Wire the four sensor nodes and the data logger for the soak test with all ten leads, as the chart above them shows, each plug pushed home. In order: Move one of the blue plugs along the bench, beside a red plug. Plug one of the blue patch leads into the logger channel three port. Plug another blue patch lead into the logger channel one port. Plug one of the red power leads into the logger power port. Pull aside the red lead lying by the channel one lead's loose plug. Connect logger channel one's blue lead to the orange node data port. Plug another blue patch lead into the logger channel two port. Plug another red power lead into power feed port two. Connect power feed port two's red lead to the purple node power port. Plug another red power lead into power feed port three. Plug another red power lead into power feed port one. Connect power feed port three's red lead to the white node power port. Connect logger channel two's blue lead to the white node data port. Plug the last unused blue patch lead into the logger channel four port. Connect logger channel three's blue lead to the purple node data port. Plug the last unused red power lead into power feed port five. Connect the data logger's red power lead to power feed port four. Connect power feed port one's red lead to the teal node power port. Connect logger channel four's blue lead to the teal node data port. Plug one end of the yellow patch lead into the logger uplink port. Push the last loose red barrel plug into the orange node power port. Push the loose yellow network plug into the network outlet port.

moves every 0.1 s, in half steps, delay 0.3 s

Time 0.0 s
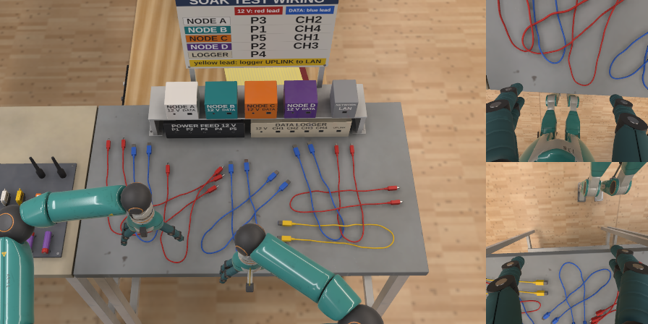C560 R501858371500600500400500499126t500425646i512574647m488574647e557796321 L435859397500600501600500501126t500575645i512426647m488426647e362810385

hold
R500494500 L500492500
R500478500e498476494 L500476500e502492499
R501460497503500501500e493450485 L499458498503500501500e504478495
R499446498e490432480 L501446497e505462490
R501444497502500499500e485428481 L501444497503500501500e506458487
R502450499e483428480 L500450500e504458483
R500456500e483430480 L500456500e503458482
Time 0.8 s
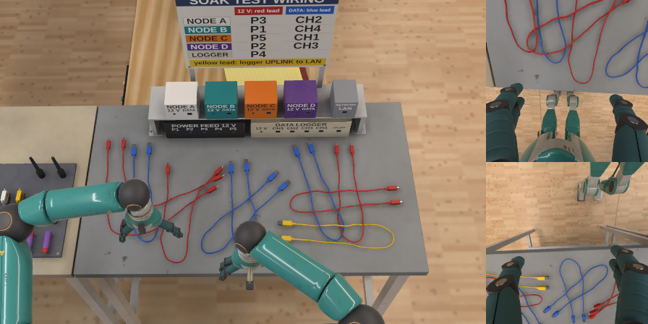C560 R502851371500600502400500499126t500425646i512574647m488574647e557791320 L435852397499600502600501501126t500575645i512426647m488426647e362808384

R500462500e482432483 L500462500e503460482
R500468500e479432485 L500468500e503464479
R500472500e475430487 L500474500499500498500e504466476
R499486503498500501500e472436494 L499490503497500499500e504476476
R500502504496500500500e483468503 L500506504496500500500e504496488
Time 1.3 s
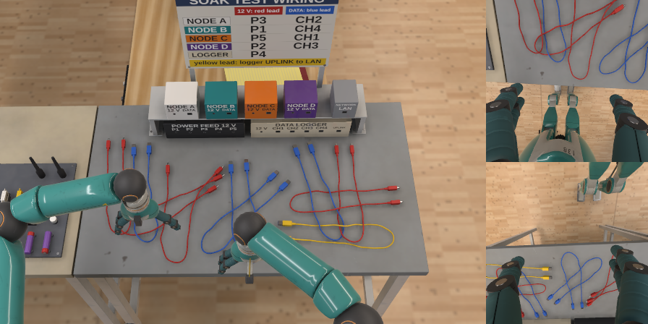C560 R502838370501600502400501499126t500425646i512574647m488574647e552772315 L435839397499600503600501501126t500575645i512426647m488426647e364796380

hold
hold
R498494501503500501500 L500490500
hold
R498500501t500506500i500494500m500494500 L499490498
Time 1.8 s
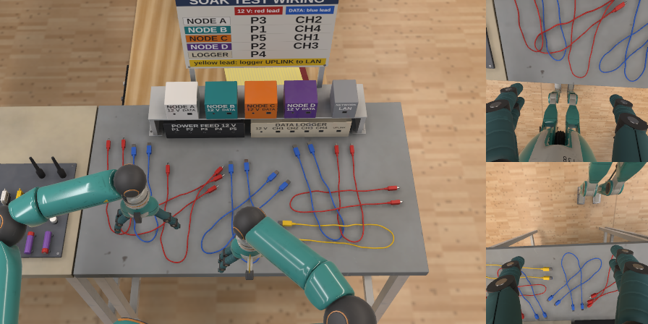C560 R502837371501600499400501499126t500425646i512574647m488574647e546760315 L435838397499600500600501501126t500575645i512426647m488426647e365792376

R500506512t500512500i500488500m500488500 L500470500
R499514524t500511500i500489500m500489500 L500444500
R495524536t500509499i500490499m500490499e486504535 L500414496502504499500e506434480
R494530546t500507500i500489500m500489500e491516546 L497392488506510498500e503404467
R494534551t500506500i500489500m500489500e490520549 L493376474513522499500e492400458
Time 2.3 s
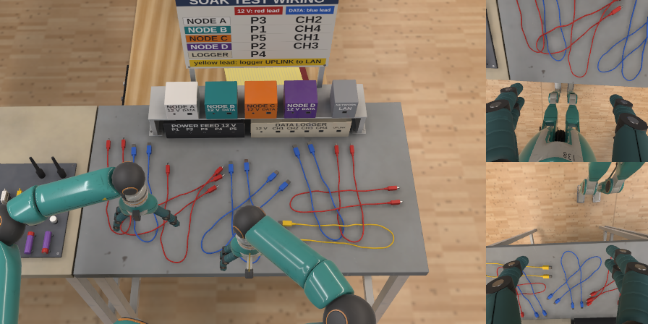C560 R501837373501600500400501499113t500434646i512564647m488564647e546760315 L435833397499600501600501501126t500575645i512426647m488426647e365791376

R494534546501500502500t500506500i500488500m500488500e490520544 L488376458519538497500e476408451
R496526538t500507500i500489500m500489500e491516531 L481372443529554494500e454422446
R496516524t500507500i500489500m500489500e496512519 L476380432534564490500e440446450
R498506511t500508500i500488500m500488500 L473382427535570485500e426464454
Rt500509500i500488500m500488500 L473384427532570480500
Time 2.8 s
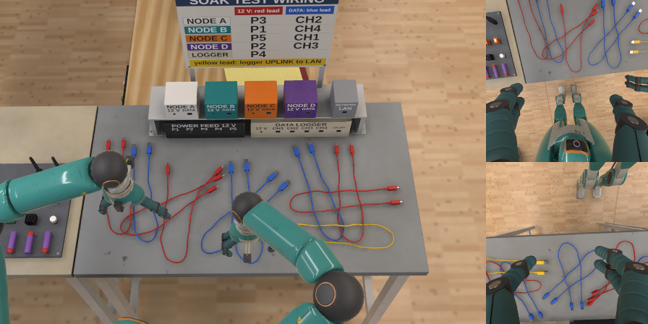C560 R500846385500600500400500499086t500445646i512548647m488548647e542763327 L433802391503599512598500479126t500575645i512426647m488426647e363768366

Rt500509500i500488500m500488500 L473384427528572477500
R500500500t500509500i500488500m500488500 L473390432524568475500
Rt500510500i500488500m500488500 L475404442519560474500
Rt500512500i500494500m500494500 L480418453514552477500
Rt500512500i500495500m500495500 L486442466508538483500
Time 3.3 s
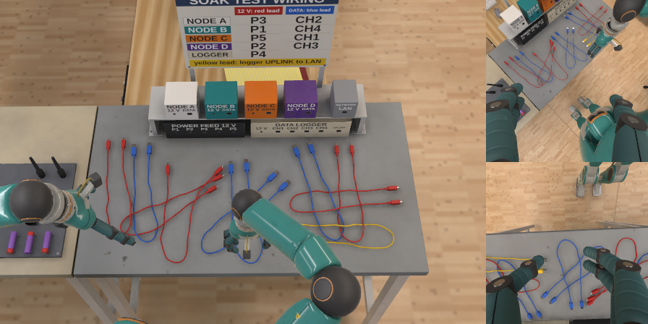C560 R500847387500600500400500499056t500457646i512531647m488531647e541765330 L426770371535589530564500423126t500575645i512426647m488426647e345759355

Rt500513500 L492462477504524488500
Rt500504499i500495499m500495499 L496482490
Rt500501500i500499500m500499500
Rt500503500 L500500500500500500500
hold
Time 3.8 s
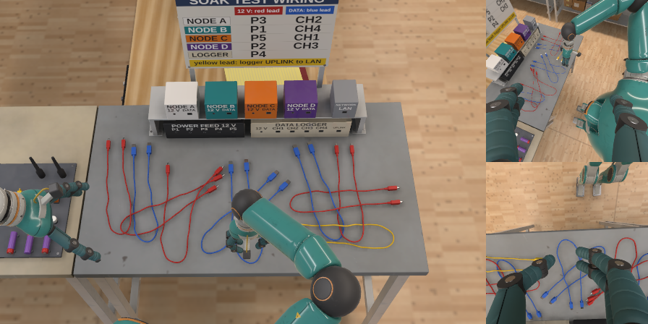C560 R500847387500600500400500499029t500475646i512521647m488521647e541765330 L423752361559578521532501405126t500575645i512426647m488426647e337761352

Ri500501500m500501500
R503498501502502499500
R510494501
R516492499502504499500
R523488499503506498500
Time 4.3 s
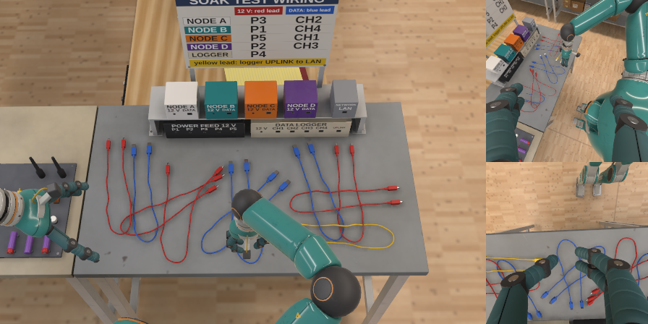C560 R500847387500600500400500499025t500478646i512520647m488520647e541765330 L423752361560578520532501405126t500575645i512426647m488426647e336761352

R531484500503508498500e514496477
R538480500506510498500e517496470
R541478498506512498500e520500468
R546478494505512497500e521504470
R551478494503514498500e525506465
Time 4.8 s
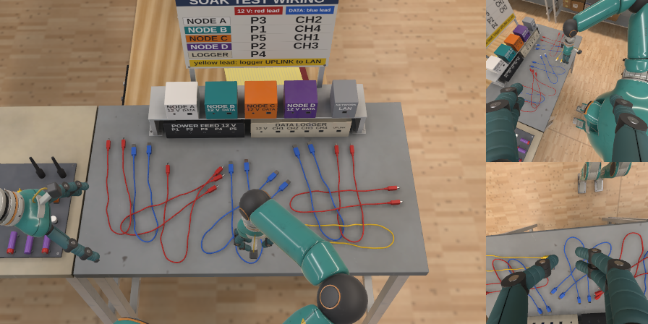C560 R506844387501600503400501504025t500478646i512520647m488520647e544765326 L423752361560578521532501405126t500575645i512426647m488426647e336761352

R551480491504514500500e528510461
R550484490506514501500e530516462
R548486486506514501500e533524463
R545490486504514502500e531526464 L502498499
R540500484500514504500e531534471
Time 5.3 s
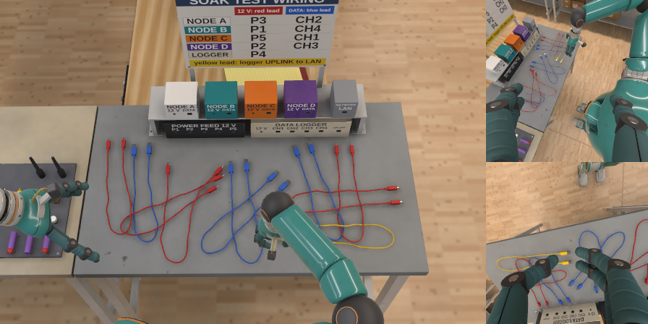C560 R519838385503600508401501517025t500478646i512520647m488520647e551766317 L423753361560578520532500405126t500575645i512426647m488426647e336761352

R534502486502512506500e532540475 Le498496494
R526508488500510507500e530542481
R517514489498508508500e527546490
R509518492498504508500
R498522497497502507500e525552506
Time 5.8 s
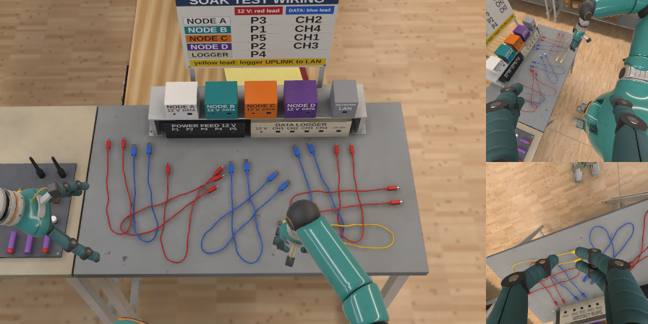C560 R530837382499599511404496529025t500478646i512520647m488520647e560775307 L423752361559578521532501405126t500575645i512426647m488426647e336761352

R488524500495500508500e517548513
R479522504495496508500e513552525
R472522504496492505500e509550530
R465524508495490503500e504546540
R460518511495490503500e500542545
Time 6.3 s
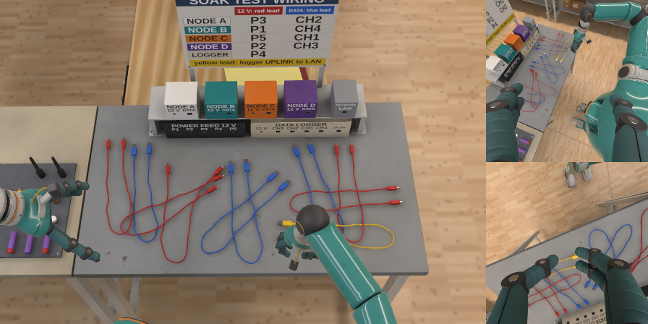C560 R530843380491599508406489531025t500478646i512520647m488520647e567789308 L423752361559578521532501405126t500575645i512426647m488426647e336761352

R455512512497488502500e494538546
R454514510496486500500e488530552
R454506513498484497500e485520552
R455504512497486495500e483514551
R456506509497486495500e482512549
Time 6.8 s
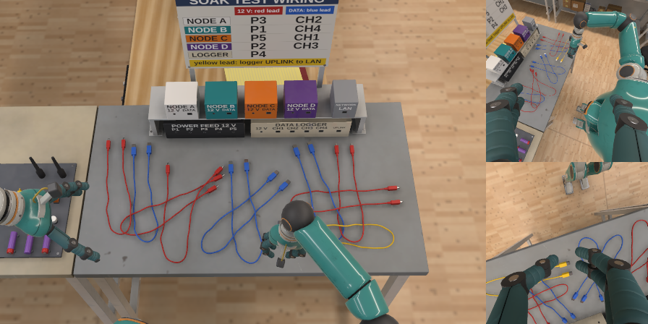C560 R519848383488599503403488522025t500478646i512520647m488520647e567802318 L423753361559578520532500405126t500575645i512426647m488426647e336761352

R459500510498486494500e481506545
R463498509500486493500e481504541
R467494507503488493500e480500536
R470496505501490494500e481498531
R474500504500490493500e481498531
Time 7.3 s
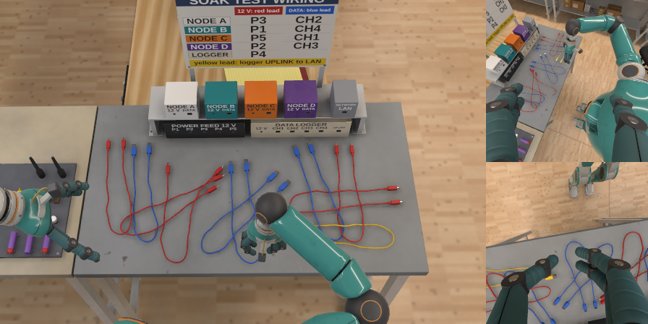C560 R507849386493600499401493509025t500478646i512520647m488520647e563806332 L423752361559578520532500405126t500575645i512426647m488426647e336761352

R480494506501492494500e484494524
R487500501500494496500e491498515
R492498503e494496509
R496498500
hold
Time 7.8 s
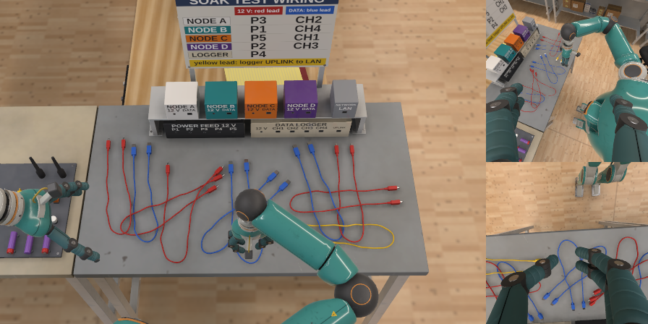C560 R501848387499600500400499500025t500478646i512520647m488520647e558805341 L423753361559578520532500405126t500575645i512426647m488426647e336761352

hold
hold
B505498503
B515494508
B528488514
B540484519
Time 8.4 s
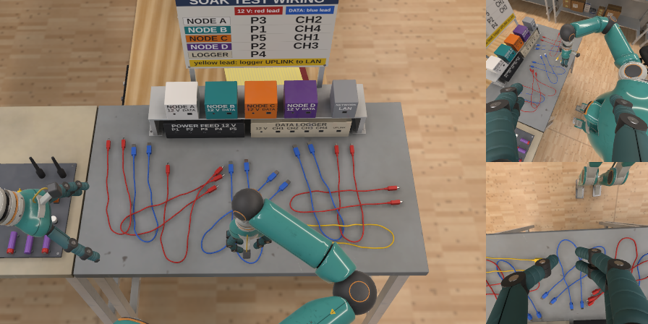C560 R500848388500600500400500499025t500478646i512520647m488520647e557805342 L423752361559578521532501405126t500575645i512426647m488426647e336761352

B549480524
B554478527
B557477529
B556478528
B554479527
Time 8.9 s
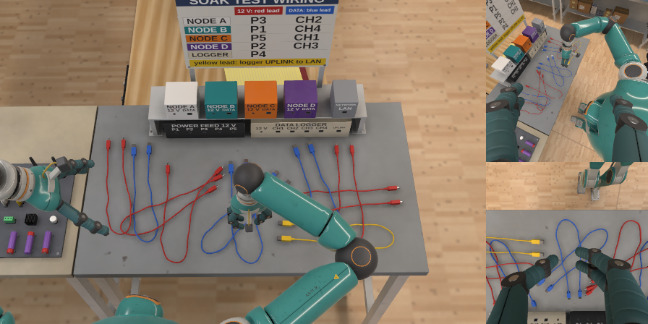C560 R500848408500600500400500493025t500478646i512520647m488520647e560805366 L425752377558578524537501407126t500575645i512426647m488426647e339761363

B547482524
B538485520
B528489514
B515494507
hold
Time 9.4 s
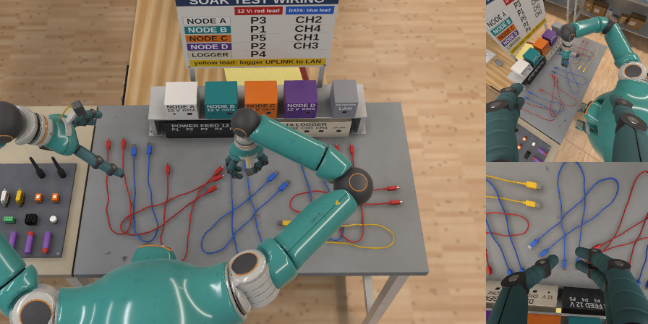C560 R498848446500600499401500483025t500478646i512520647m488520647e562805409 L426753407555578530547500412126t500575645i512426647m488426647e342761383

hold
hold
hold
hold
hold
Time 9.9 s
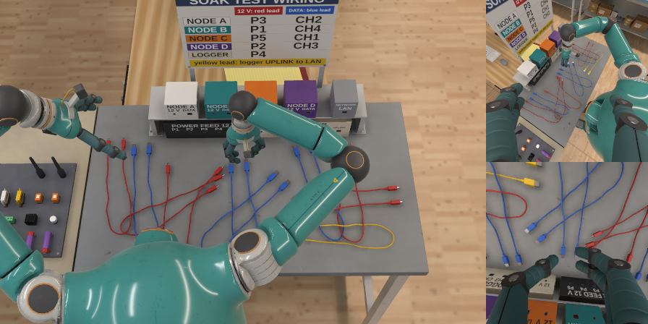C560 R497848455500600500402500480025t500478646i512520647m488520647e561805421 L426752414555578531549501413126t500575645i512426647m488426647e342761389

hold
hold
R519510512 L500500500
R540520527501498502500
R566532541501496502500
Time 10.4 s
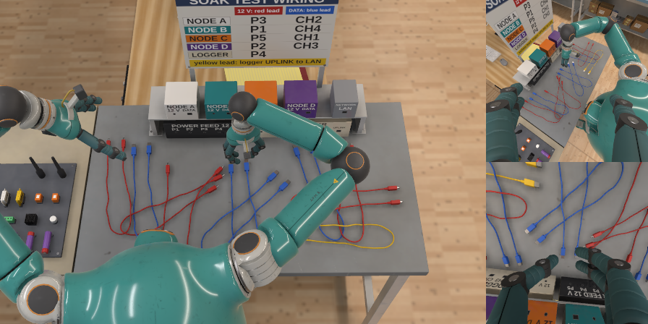C560 R497848454500600500402500480025t500478646i512520647m488520647e561805421 L426752414555578531549501413126t500575645i512426647m488426647e342761388

R584538551504496502500
R597546560504496502500
R605548566504496502500
R611552567504494502500
R609550568504494502500
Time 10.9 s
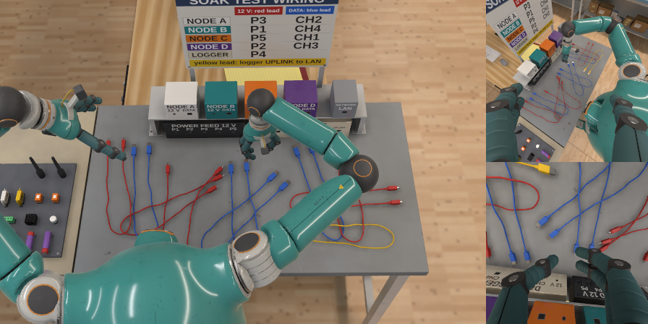C560 R510854462499600501402499478025t500478646i512520647m488520647e567805414 L426752414555578531549501413126t500575645i512426647m488426647e342761389

R601546562504496502500
R583540552503496501500
R560530538504496500500
R539520525e498504504
R520508513
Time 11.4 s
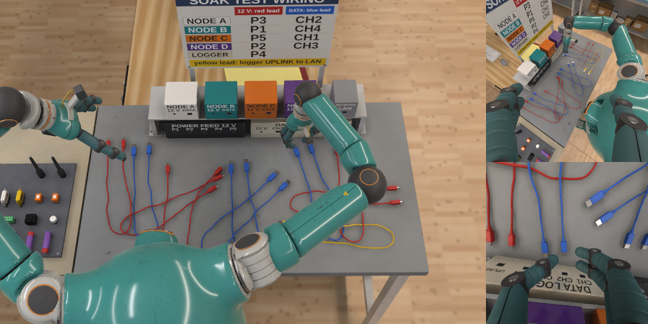C560 R539867480495600503404496474025t500478646i512520647m488520647e571809409 L426752414555578531549501413126t500575645i512426647m488426647e342761388

hold
R500500500
hold
hold
hold
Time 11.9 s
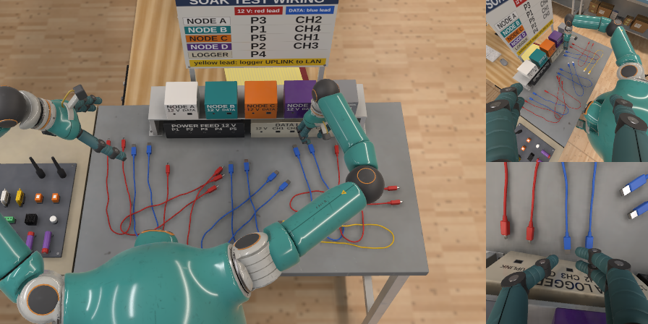C560 R549872486495600504404496472025t500478646i512520647m488520647e570811411 L426752414555578531549501413126t500575645i512426647m488426647e343761389

R498518494500502500500
R500540488
R500554486498502501500
R498556489
R498546494
R499530498
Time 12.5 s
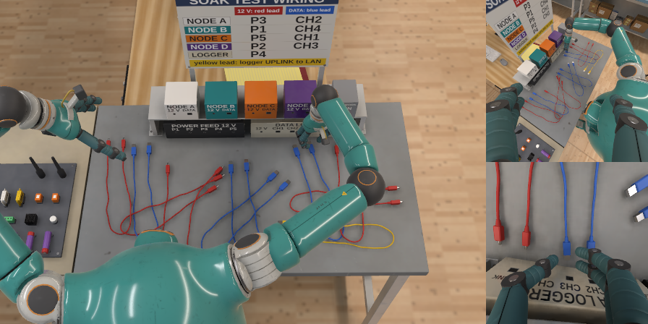C560 R549878484495600504404497473025t500478646i512520647m488520647e571812410 L426752414555578531549501413126t500575645i512426647m488426647e343761389

R500514500
hold
R500510500
hold
hold
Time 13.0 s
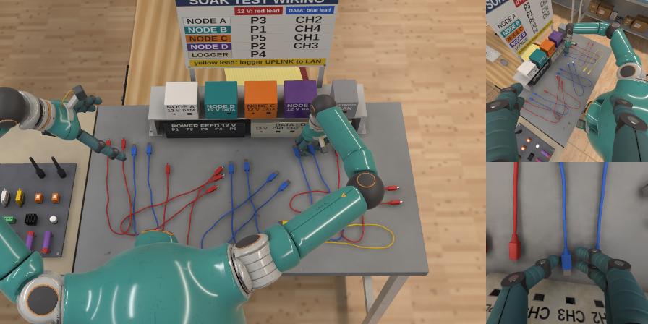C560 R549886483495600504404497474024t500479645i512520647m488520647e571815409 L426752414555578531549501413126t500575645i512426647m488426647e343761389

Rt500503501i500495500m500495500
Rt500504501
Ri500495500m500495500
Rt500505500i500495500m500495500
Rt500506500i500495500m500495500
Ri500495500m500494500
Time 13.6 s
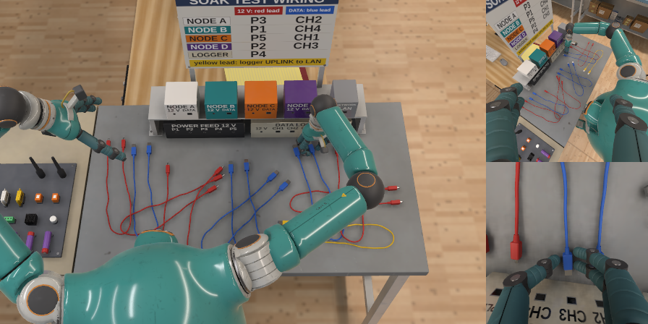C560 R549885483496600504404497474018t500481646i512517647m488517647e571815410 L426752414555578531549501413126t500575645i512426647m488426647e343761389

Rt500501500i500494500m500494500
Rt500504499i500497499m500497499
Rt500510496i500494497m500494497
R496510498t500516493i500492495m500492495
Ri500491496m500491496
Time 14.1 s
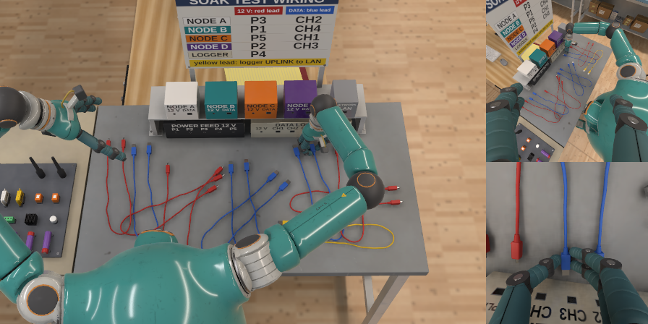C560 R549885483496600504404497474012t500483646i512511647m488511648e571815410 L426752414555578531549501413126t500575645i512426647m488426647e343761389

Rm500491496
Rt500514495m500490496
hold
Ri500491496
R498504497
R498486494
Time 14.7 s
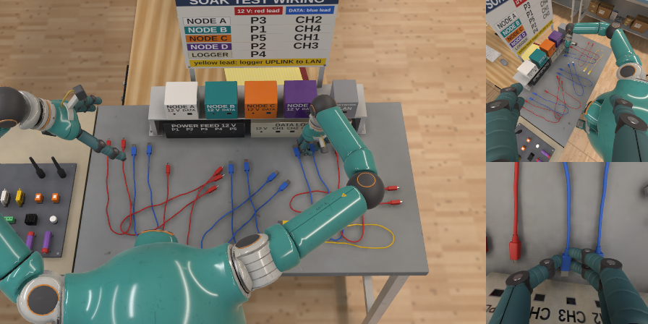C560 R549886483496600504404497474008t500485645i512510646m488511646e571815409 L426752414555578531549501413126t500575645i512426647m488426647e343761389

R501466490500502500500
R510454482500508500500t500511495i500492497m500492496
R523460473498518501500t500509496i500494498m500493497
R553476469498538501500
R582492465500558500500
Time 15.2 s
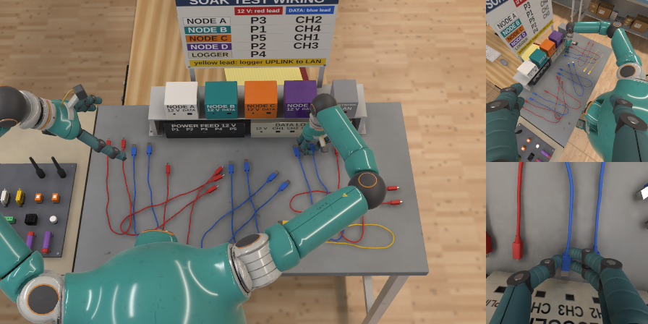C560 R549882482496600504403497474008t500486645i512510646m488511646e572813408 L426752414555578531549501413126t500575645i512426647m488426647e343761389

R605500460500574500500
R618500459500584500500
R616500460500582500500t500510496i500493497m500492497
R602502464500572500500t500512496i500492497m500491497
R579514471500556500500t500510496i500493497m500492497
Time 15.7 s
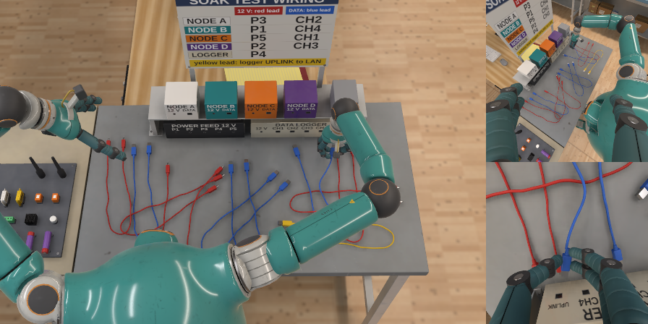C560 R566877473497600505401497517008t500486645i512511646m488511646e577803397 L426752414555578531549501413126t500575645i512426647m488426647e343761389

R554528480499540498500m500493497
R529538489499520498500m500492497
R511540495500508500500
R502526499
hold
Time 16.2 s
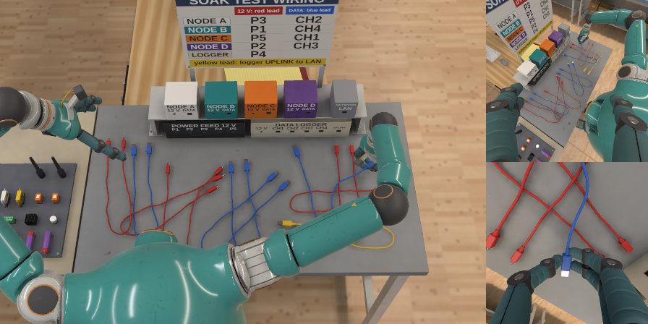C560 R590879464501600506429496570008t500486645i512511646m488512646e579797390 L426752414555578531549501413126t500575645i512426647m488426647e343761389

hold
hold
hold
Rt500505499i500496499m500496499
Rt500499500i500499500m500499500
Rt500499500i500502500m500501500
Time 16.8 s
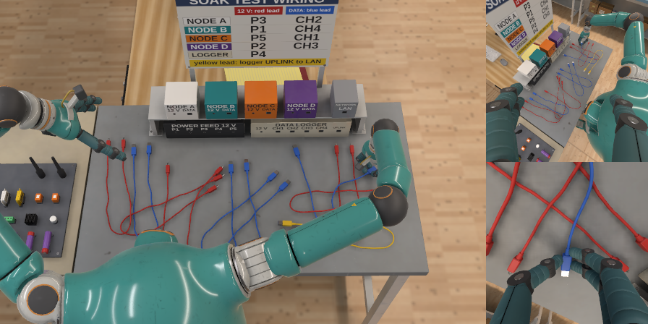C560 R592885463501600506431496573008t500486645i512511646m488512646e579799391 L426752414555578531549501413126t500575645i512426647m488426647e343761389

Rt500498500i500503500m500503500
Rt500497500i500504500m500504500
Rt500494500i500507500m500507500
Rt500496500i500506500
hold
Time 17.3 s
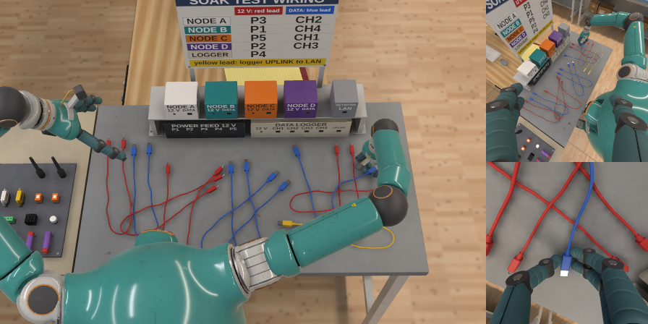C560 R592885463501600506431496572013t500483646i512513647m488514647e579799391 L426752414555578531549501413126t500575645i512426647m488426647e343761389

hold
Ri500501500
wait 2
R500494500
R500480500
R497462502500498500500
